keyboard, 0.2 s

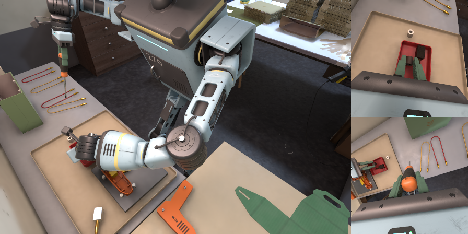R -462 443 755, -19 94 -29, -61 12 78, 32. L -362 661 469, -50 71 50, 70 -1 71, 19. Base. Camera 712, 1 71 70, 100 -1 0

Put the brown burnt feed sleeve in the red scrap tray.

R> x32 L> d1 f12 x4
